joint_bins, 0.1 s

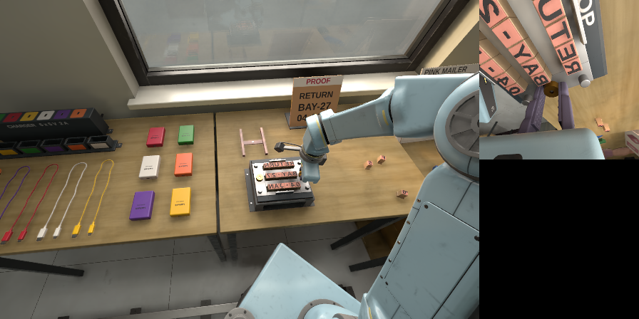R joints -30 25 13 119 -21 42 97, 386 276 84, 1 0 -100, 85 52 1, 21. Torso joints 502. Base. Camera -4 230 628, 45 35 -82, 62 -78 0

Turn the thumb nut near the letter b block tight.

128 128 127 128 128 128 149 44 128 128 128 128
